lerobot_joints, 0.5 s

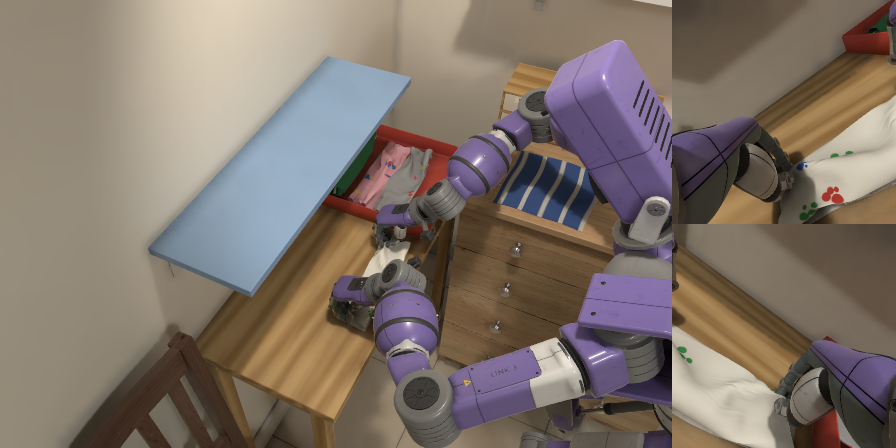R joints 116 33 -107 100 35 -60 87, 598 -76 25, 10 1 -100, 99 4 10, 0, tips 16 44 122, 21 57 125, 4 56 125, -12 52 121. L joints 100 43 -87 105 30 -68 76, 588 133 24, 10 0 -100, -99 -4 -10, 0, tips 17 -46 121, 22 -60 125, 4 -56 124, -12 -54 122. Torso joints 343. Base. Camera 190 826 1168, 35 -58 -73, -88 -48 -4
{"right_j1.pos": 116.3, "right_j2.pos": 33.2, "right_j3.pos": -107.4, "right_j4.pos": 100.4, "right_j5.pos": 35.1, "right_j6.pos": -60.4, "right_j7.pos": 87.3, "right_grip.pos": 0, "right_thumb_x.pos": 16.2, "right_thumb_y.pos": 43.7, "right_thumb_z.pos": 122.0, "right_index_x.pos": 20.9, "right_index_y.pos": 57.5, "right_index_z.pos": 125.2, "right_middle_x.pos": 3.8, "right_middle_y.pos": 55.8, "right_middle_z.pos": 125.1, "right_ring_x.pos": -12.4, "right_ring_y.pos": 52.0, "right_ring_z.pos": 121.5, "left_j1.pos": 100.0, "left_j2.pos": 43.0, "left_j3.pos": -86.6, "left_j4.pos": 105.3, "left_j5.pos": 29.6, "left_j6.pos": -68.0, "left_j7.pos": 76.0, "left_grip.pos": 0, "left_thumb_x.pos": 17.4, "left_thumb_y.pos": -45.9, "left_thumb_z.pos": 121.4, "left_index_x.pos": 21.9, "left_index_y.pos": -59.8, "left_index_z.pos": 125.3, "left_middle_x.pos": 4.2, "left_middle_y.pos": -55.9, "left_middle_z.pos": 124.0, "left_ring_x.pos": -12.3, "left_ring_y.pos": -54.4, "left_ring_z.pos": 121.9, "t1.pos": 342.7, "forward.pos": 0.0, "left.pos": 0.0, "turn_left.pos": 0.0}

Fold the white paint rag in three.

{"right_j1.pos": 116.8, "right_j2.pos": 32.4, "right_j3.pos": -107.0, "right_j4.pos": 97.6, "right_j5.pos": 38.7, "right_j6.pos": -59.0, "right_j7.pos": 84.4, "right_grip.pos": 23, "right_thumb_x.pos": 14.5, "right_thumb_y.pos": 26.7, "right_thumb_z.pos": 124.5, "right_index_x.pos": 21.0, "right_index_y.pos": 66.6, "right_index_z.pos": 125.1, "right_middle_x.pos": 3.9, "right_middle_y.pos": 66.6, "right_middle_z.pos": 124.9, "right_ring_x.pos": -12.4, "right_ring_y.pos": 67.1, "right_ring_z.pos": 121.4, "left_j1.pos": 100.9, "left_j2.pos": 42.0, "left_j3.pos": -86.2, "left_j4.pos": 102.3, "left_j5.pos": 33.4, "left_j6.pos": -67.5, "left_j7.pos": 73.2, "left_grip.pos": 22, "left_thumb_x.pos": 15.4, "left_thumb_y.pos": -26.6, "left_thumb_z.pos": 123.9, "left_index_x.pos": 20.9, "left_index_y.pos": -65.9, "left_index_z.pos": 125.1, "left_middle_x.pos": 4.2, "left_middle_y.pos": -66.3, "left_middle_z.pos": 125.0, "left_ring_x.pos": -12.3, "left_ring_y.pos": -67.4, "left_ring_z.pos": 121.8, "t1.pos": 342.7, "forward.pos": 0.0, "left.pos": 0.0, "turn_left.pos": 0.0}
